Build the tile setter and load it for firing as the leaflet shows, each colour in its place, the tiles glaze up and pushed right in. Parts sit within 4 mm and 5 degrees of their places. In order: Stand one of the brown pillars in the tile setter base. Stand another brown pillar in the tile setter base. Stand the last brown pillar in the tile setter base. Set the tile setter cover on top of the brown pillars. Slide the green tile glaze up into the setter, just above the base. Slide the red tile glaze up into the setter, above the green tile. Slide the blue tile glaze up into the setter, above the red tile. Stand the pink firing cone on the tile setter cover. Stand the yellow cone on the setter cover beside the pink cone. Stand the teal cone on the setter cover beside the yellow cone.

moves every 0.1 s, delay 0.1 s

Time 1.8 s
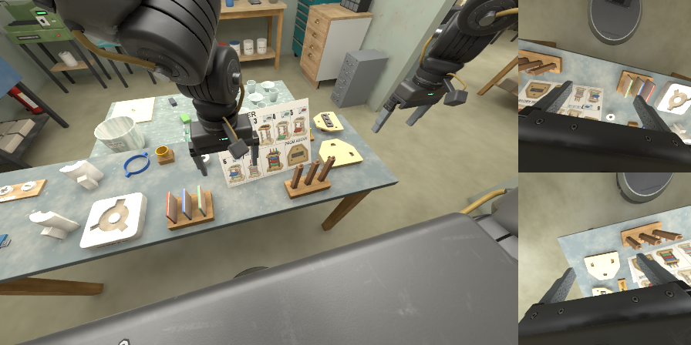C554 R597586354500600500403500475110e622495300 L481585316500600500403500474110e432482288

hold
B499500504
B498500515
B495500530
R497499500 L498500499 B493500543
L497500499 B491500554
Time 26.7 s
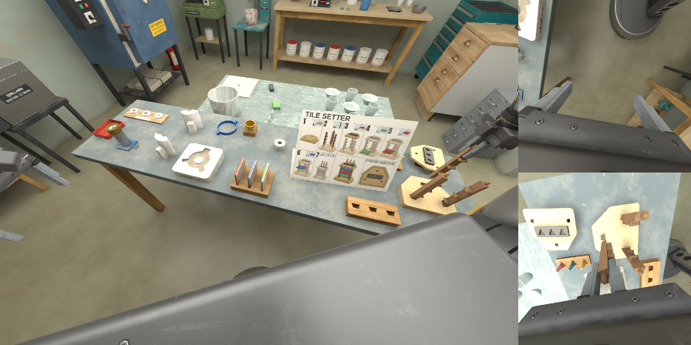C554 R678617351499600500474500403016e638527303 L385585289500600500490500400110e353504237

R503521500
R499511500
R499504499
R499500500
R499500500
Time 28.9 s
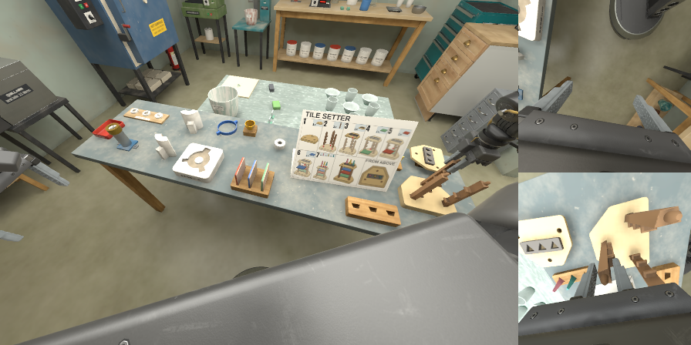C554 R679632351499600501470500404030e639537305 L385585289500600500490500400110e353504237

R500494500
R500482500
R500473500
R500469500
R500469500
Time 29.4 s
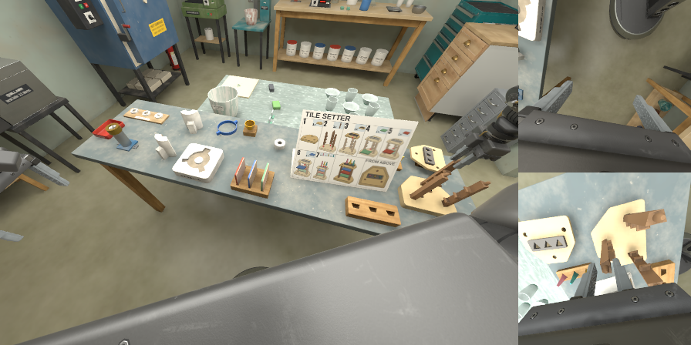C554 R679622351499600501470500405030e639531304 L385585289500600500490500400110e353504238

R500469500
R500476499
hold
hold
R500501500
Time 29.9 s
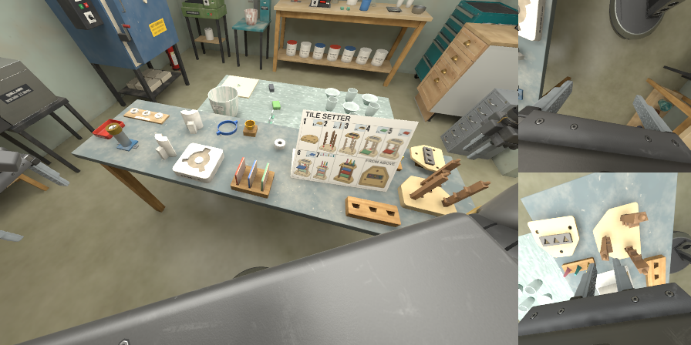C554 R679613351499600501470500405030e638526304 L386585289500600500490500400110e353504238

hold
hold
hold
hold
B500500497
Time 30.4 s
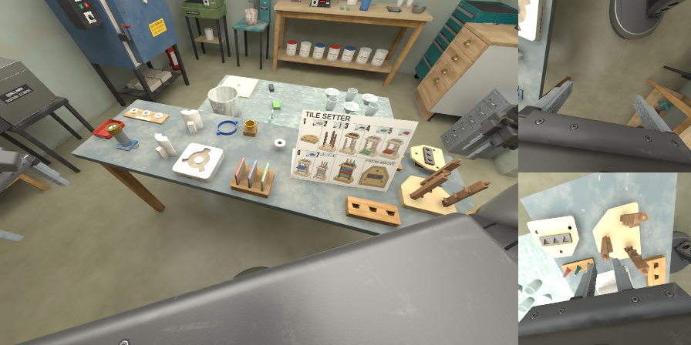C554 R679613351499600501470500405030e638526304 L386585289500600500490500400110e353504238

B500500490
B500500482
B499500474
R502500499 B499500467
L501499500 B499500460
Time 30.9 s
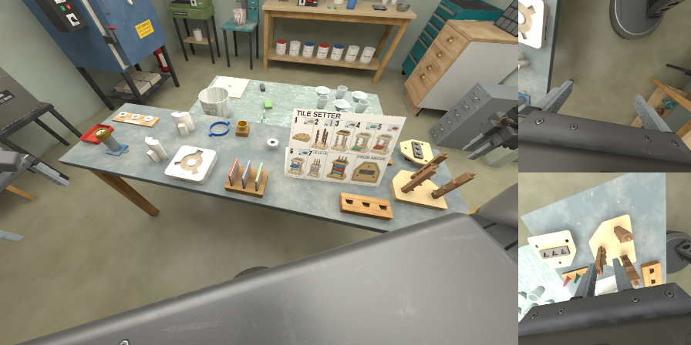C554 R679613351499600501470500404030e637526305 L386585289500600500490500400110e353504235

R501500499 B499500454
R500500499 B498500447
L501500500 B498500442
L501500500 B499500437
R501500499 B499500432
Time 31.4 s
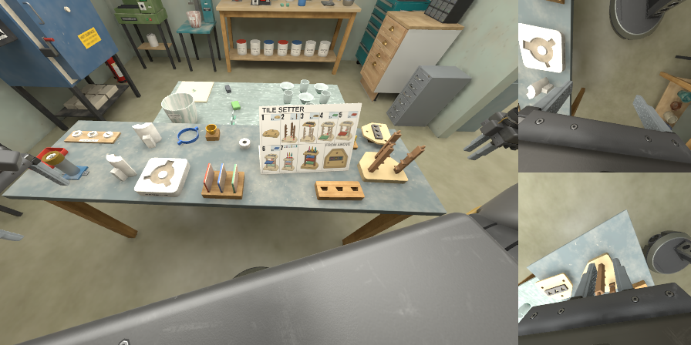C554 R679613351499600501470500405030e636526307 L386585289500600500490500400110e353504234

B498500427
R501500499 B498500424
B498500422
B498500420
B498500419
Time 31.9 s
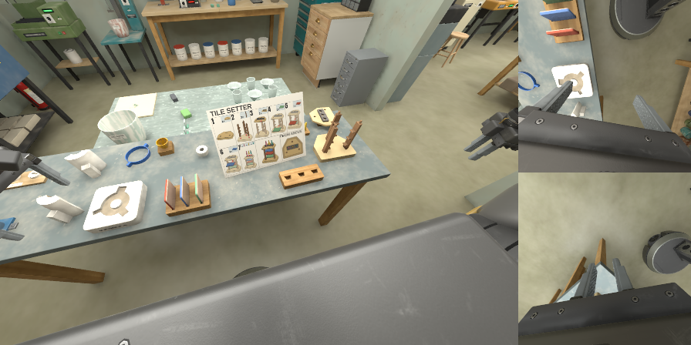C554 R680613351499600501470500405030e635526307 L386585289500600500490500400110e353504233

L500500500 B498500417
B498500418
B498500419
B498500421
B498500421
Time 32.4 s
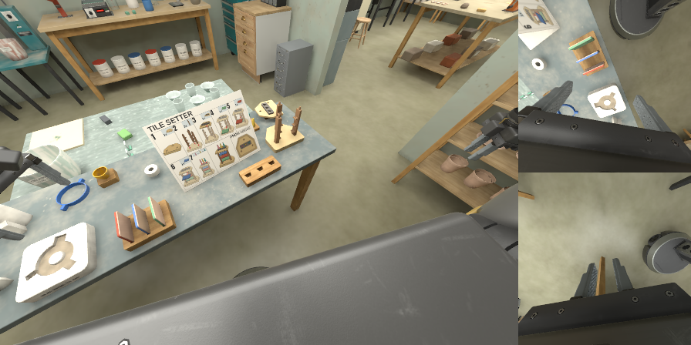C554 R680613351499600501470500405030e638526303 L386585289500600500490500400110e353504238

B498500425
B498500429
B498500434
R499499500 B498500438
L499500499 B499500444
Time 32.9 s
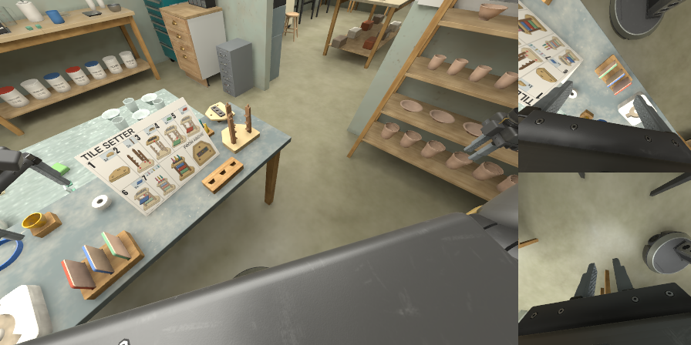C554 R680613351499600501470500405030e638526303 L386585289500600500490500400110e353504238

B499500450
R499500501 B499500456
B499500462
B499500470
R499499500 L499500499 B499500477
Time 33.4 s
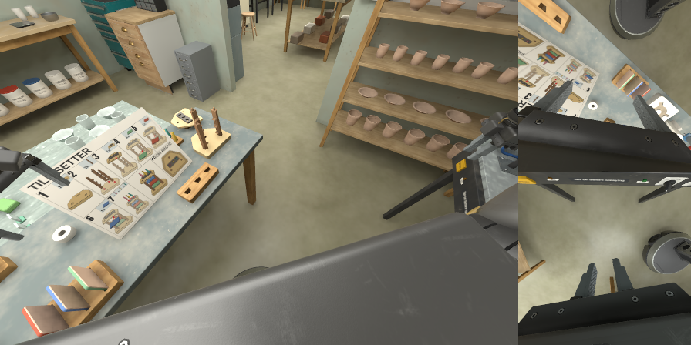C554 R679613351499600501470500405030e637526305 L386585289500600500490500400110e353504236

R498499501 B499500485
B500500492
L499500499 B503500498
R499500501 B510500501
B519500503
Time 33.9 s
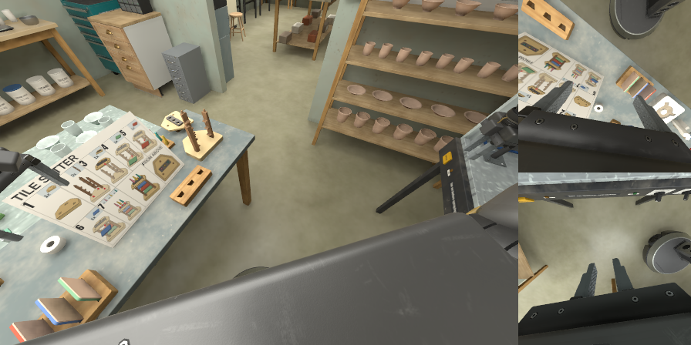C554 R679613352499600501470500405030e638526304 L385585289500600500490500400110e353504238

B528500503
B537500504
B546500504
B552500505
L499501502 B557500505
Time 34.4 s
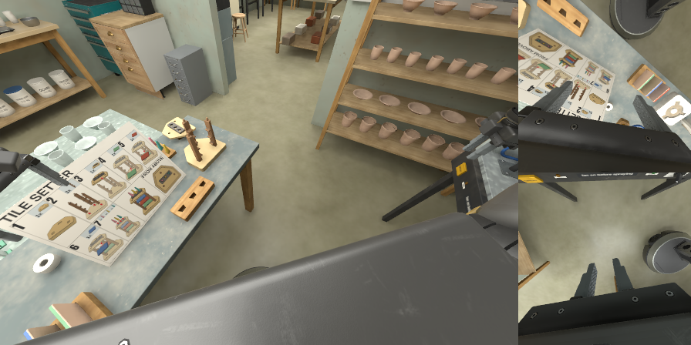C554 R679613352499600501470500405030e637526304 L385585289500600500490500400110e353504238

B562500505
B566500505
B568500505
B568501505
B567501505
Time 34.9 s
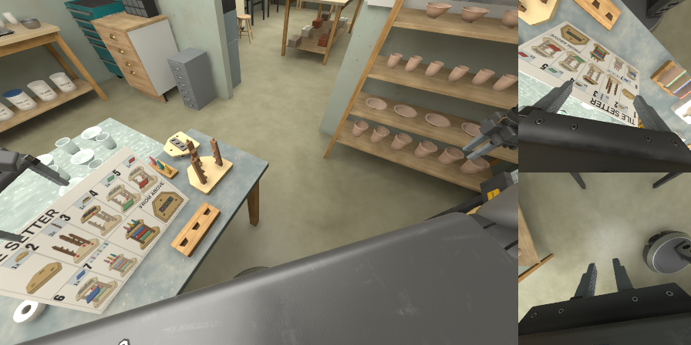C554 R679613351499600501470500405030e639526300 L385585289500600500490500400110e354504234

B565500504
B562500503
B556500504
B550500504
B543500503
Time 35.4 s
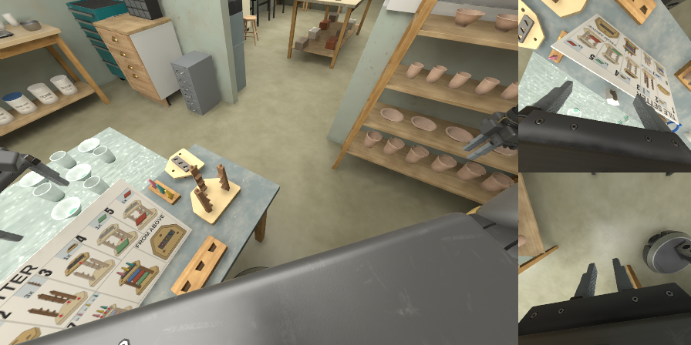C554 R679613351499600500470500405030e638526303 L386585289500600500490500400110e353504237

B535500503
B527500503
L501499497500499500500 B518500502
hold
hold
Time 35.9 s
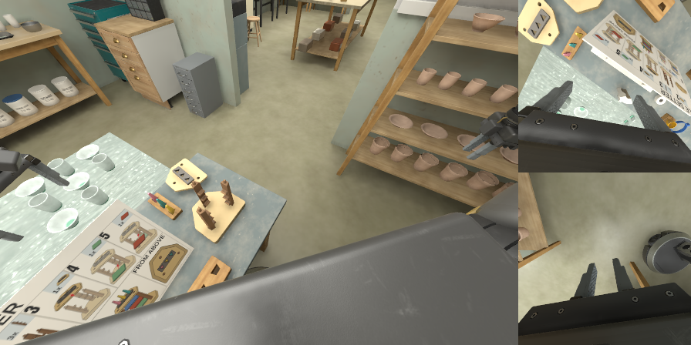C554 R679613351499600500470500405030e638526303 L386585289500600499491499400110e354504237

hold
hold
hold
hold
hold
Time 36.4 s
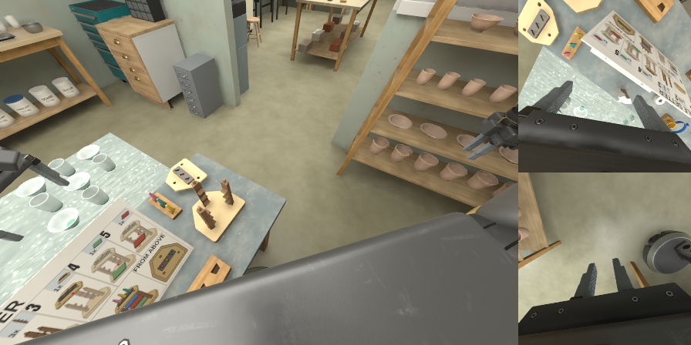C554 R679613351499600501470500405030e637526304 L386585289500600500491500400110e353504238

hold
hold
L506506514500484500460
L512513531500468500460
L516517544500458500460
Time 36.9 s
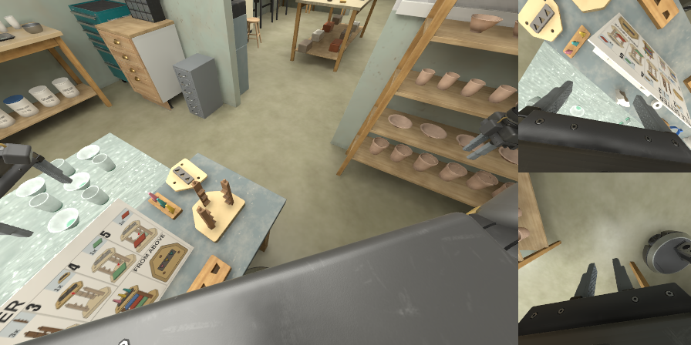C554 R679612352499600501470501405030e638526305 L387587293500600500507500400103e354504241

L518518548500454500464e519500549
L519520547500452500500e521503549
L518521545501452500500e521508548
L517524545501453500500e520514546
L516527544501455500500
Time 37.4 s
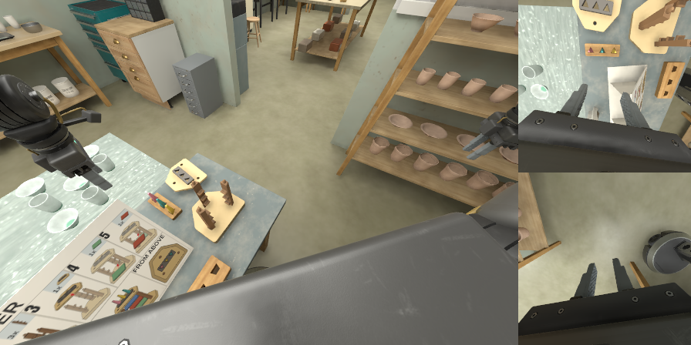C554 R679613351499600501470500404030e637526304 L396597317500600499579500438060e364505266

L516531542501457500500
L516533541501459500500
L515536538501460500500
L514538536501462500500
L513538535501463500500
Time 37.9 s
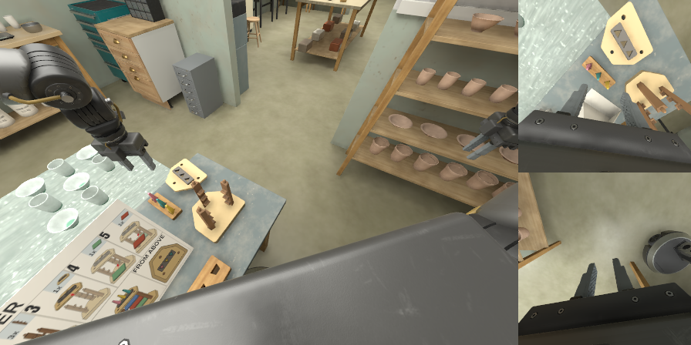C554 R679613351499600501470500405030e637526304 L405614338500600500600500510060e374518288

L513539535500464500500
L513539536500464500500
L512539535501465501500e530536526
L510541529501470501500e528534521
L508542521501478500500
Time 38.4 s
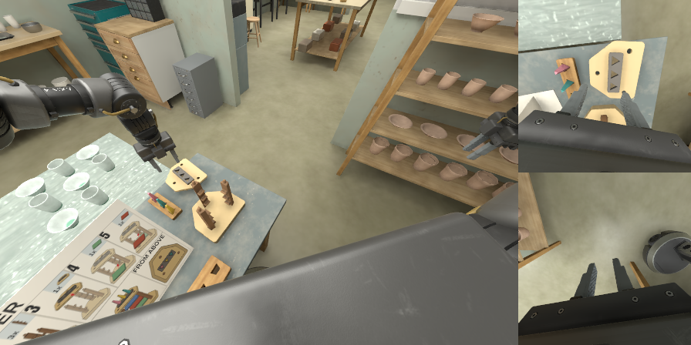C554 R679613351499600501470500405030e637526303 L412635356500600499574500568060e388537303

L503536511501488500500
L500527503
L499515500
L499507500
L500501500
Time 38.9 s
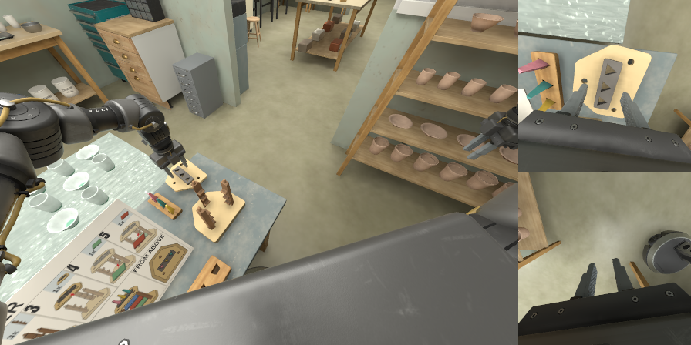C554 R679612351499600501470500405030e638526304 L413649360501600500563500578060e396550308

hold
hold
hold
L502510501
L504520501500500501500
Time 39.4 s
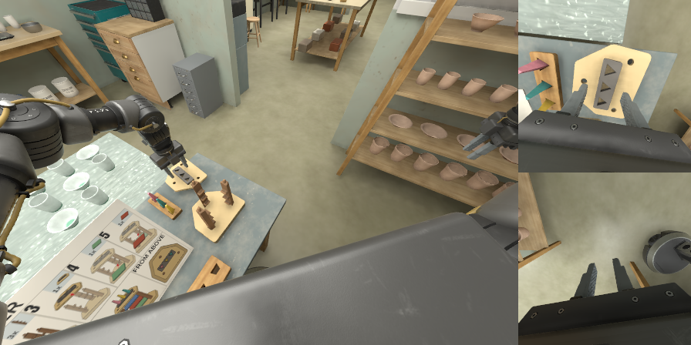C554 R679613351499600501470500405030e637526304 L414651360501600500563499578060e396552308

L503521500
L501515501500500500467
L500509500
hold
hold
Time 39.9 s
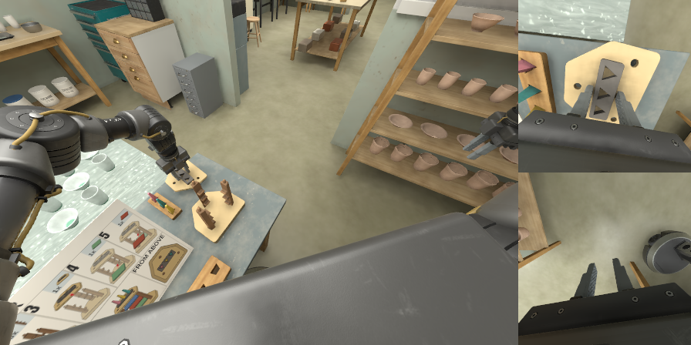C554 R679613351499600501470500405030e637526304 L415658360500600500563500578036e398557309

hold
hold
L500497500
L500483500
L500465500500501500500
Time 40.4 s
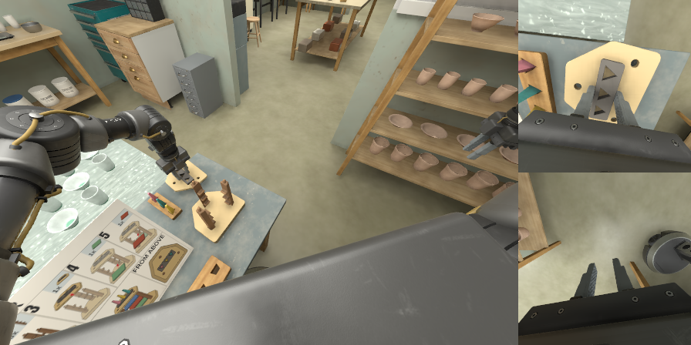C554 R679613351499600501470500405030e638526303 L415656360500600500563500578036e398555309

L505452498500504500500
L511448495500507500500
L520451492500514500500
L528454490500520500500
L532459488500523500500e509464498
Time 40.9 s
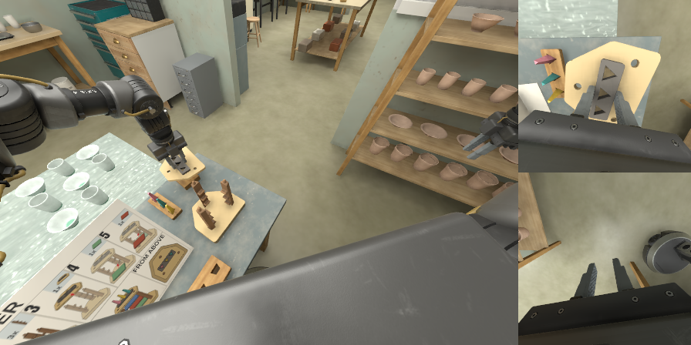C554 R679613351499600501470500405030e638526304 L422632357500600500577500564036e396537307

L534459488500525500500
L533460486500525500500
L533460483500526500500
L532464478500529499500
L531469471499531499500
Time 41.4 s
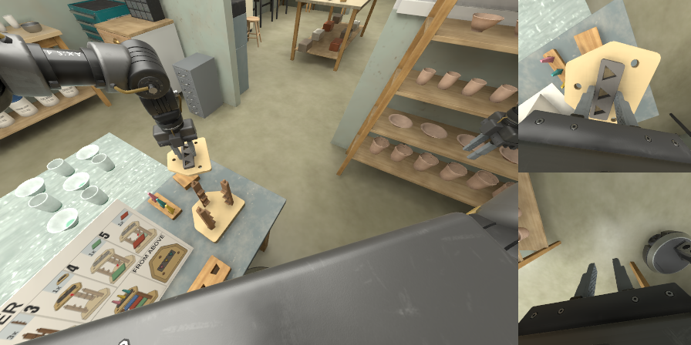C554 R679613351499600501470500405030e637526304 L439612349500600500598500521036e401520305

L527475463500533500500
L524481457500535500500e501476490
L521487454499536500500e499479490
L519492454499534499500e500484492
L514506464499526499500e500496498
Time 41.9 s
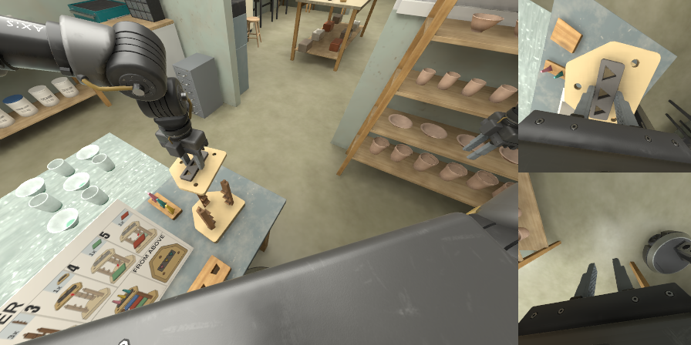C554 R679613351499600501470500405030e637526304 L451603330499600500594501465036e402510301

L509520477500516499500
L504524490500508500500
L501520497
L500511500
L500504499
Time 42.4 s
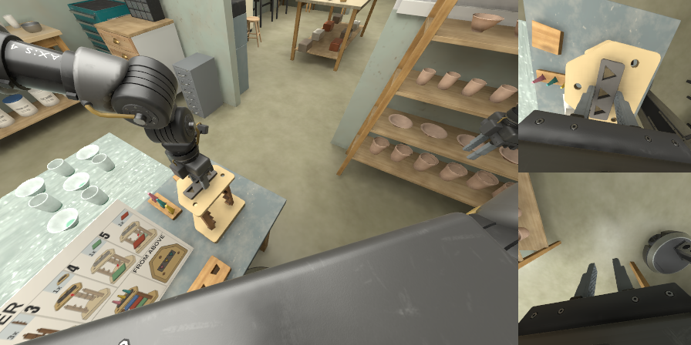C554 R679613351499600501470500405030e638526303 L454613321500600500584500446036e403514303

hold
hold
L500499500
hold
hold
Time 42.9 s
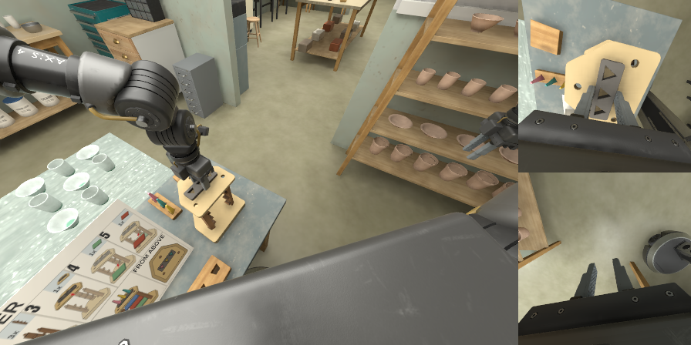C554 R679613351499600501470500405030e638526304 L454614321500600500584500446036e403515304

L500501499
L500504499500499500500
L500507499
L500509500
L500511500
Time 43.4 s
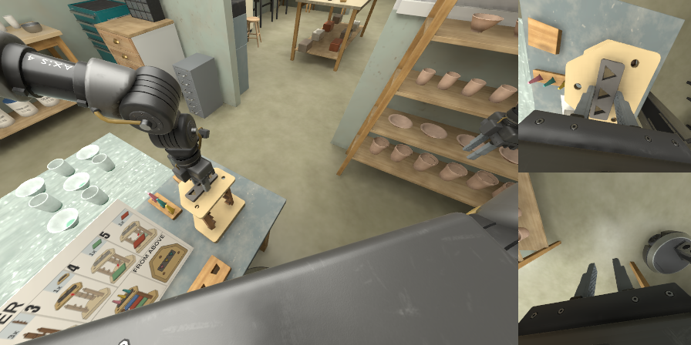C554 R679613351499600501470500405030e638526304 L454617321500600500585501447036e403517305

L500511499
L500506499
hold
hold
L500501500500500500512
hold
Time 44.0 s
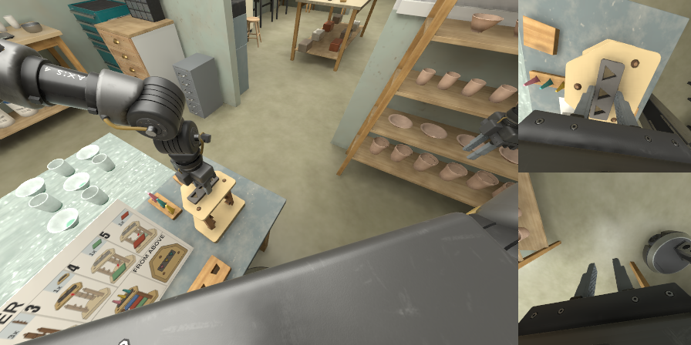C554 R679613351499600501470500405030e637526304 L454620321500600500585500447036e404520306

hold
hold
L500495499
L500485499
L499477500
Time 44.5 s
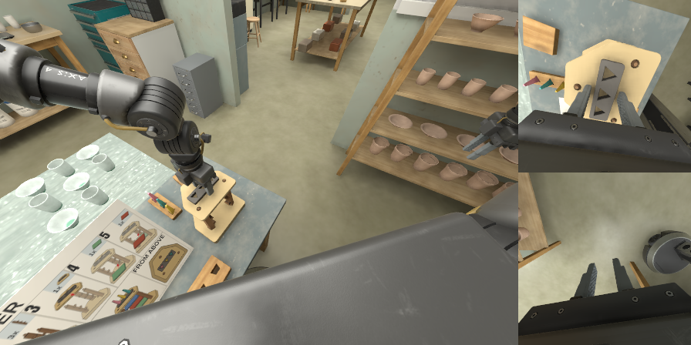C554 R679613351499600501470500405030e637526304 L454620321500600500585500447048e404519306

L500476500
L500482500
hold
L500498500
hold
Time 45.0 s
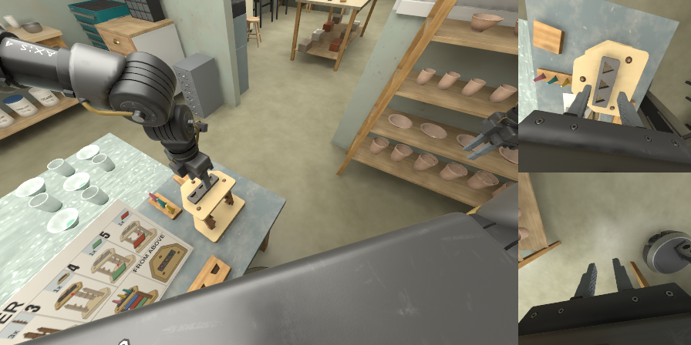C554 R679613351499600501470500405030e637526304 L454610322500600500585501447048e403513303

hold
hold
B500500504
B499500511
L499500500 B498500520
B497500528
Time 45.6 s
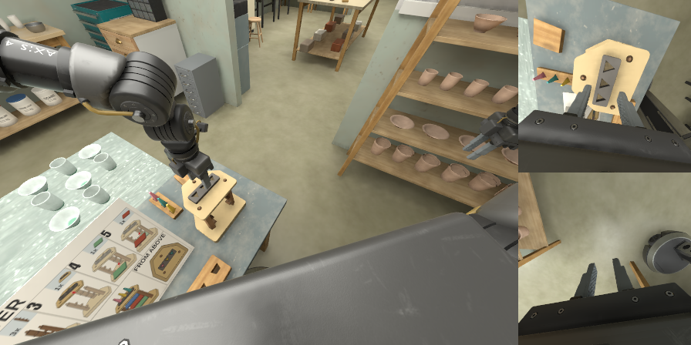C554 R679613351499600501470500405030e636526305 L454610321499600500585501447048e402513302

R498499501 L498500499 B497500535
R498499501 L498500499 B496500542
B495500549
R499499500 B494500555
R499499500 B494500560
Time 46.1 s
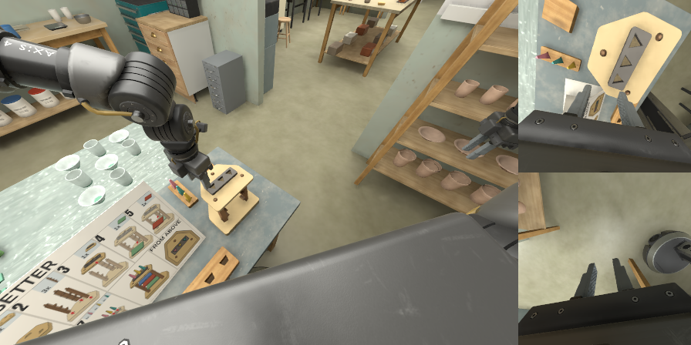C554 R679613352499600501470500404030e635526306 L454610321500600500585501447048e401513300

B494500565
Le501496499 B494500570
L499500500 B493499574
R499499500 B492499577
B492499579
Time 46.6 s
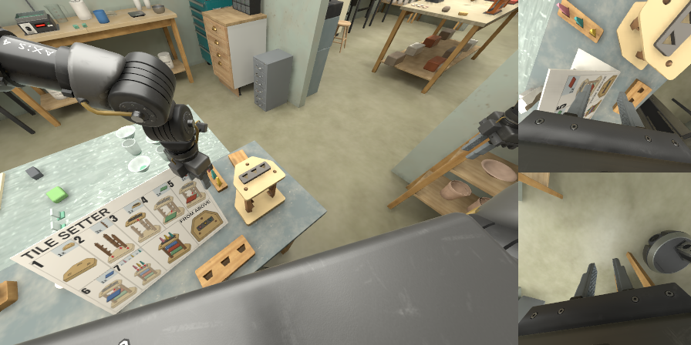C554 R679613352499600501470500404030e637526304 L454611321500600500585500447048e403512302

R499499499 B492499581
B492499581
L499500500 B492499583
B493499581
B493499580
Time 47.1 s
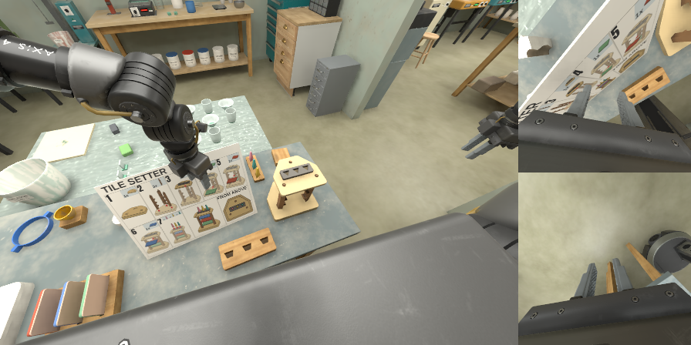C554 R678613352499600501470500405030e637526304 L454611321500600500585500447048e403512302

B492499577
B493499573
B493499571
B494499566
B494499562
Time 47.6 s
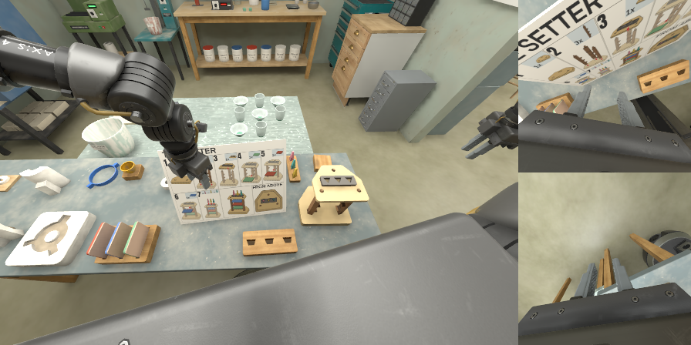C554 R678613352499600501470500405030e635526307 L454611321500600500585500447048e401512300

B495499556
R501500499 B495499550
B496499542
L501499499 B497499536
R501500499 B498500529
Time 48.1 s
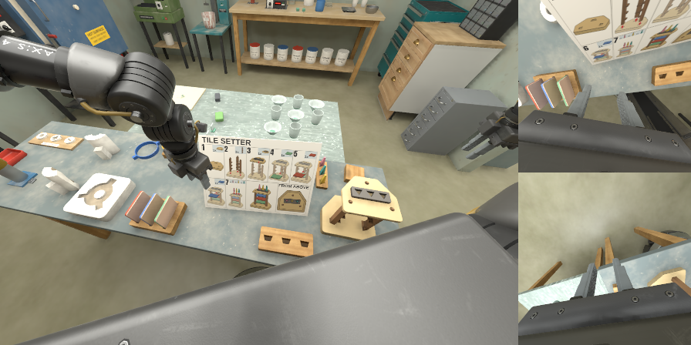C554 R679613352499600501470500404030e637526304 L454611321500600500585500447048e403512302

L501500500 B498500521
R501500499 B499500513
R502500498 L501500500 B500500506
hold
hold
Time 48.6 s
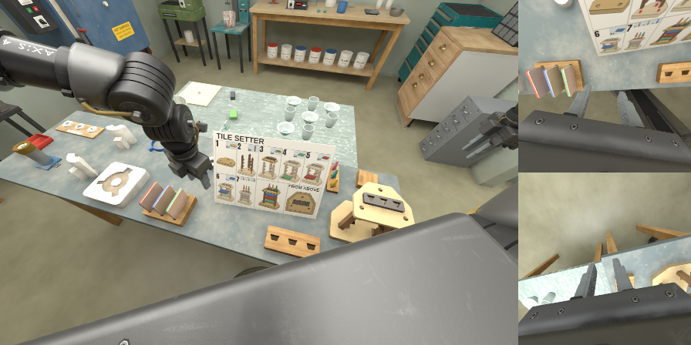C554 R679613351499600501470500405030e638526304 L454611321500600500585500447048e403512303

hold
hold
hold
B492500491
B477500476
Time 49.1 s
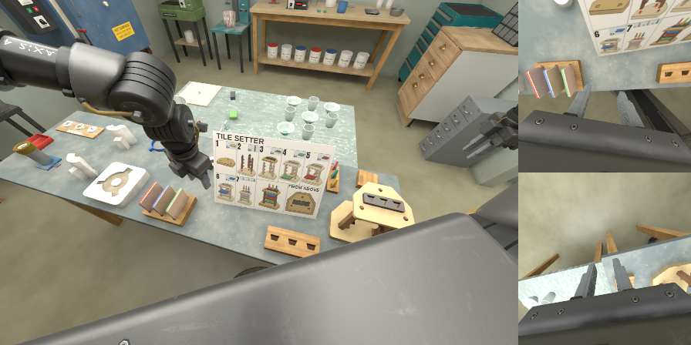C554 R679613351499600501470500405030e638526304 L454611321500600500585501447048e403512303

R502499496 L502498497 B462501459
R505499490 B454502449
L505496491 B455502450
B464502461
R496498504 B479501477
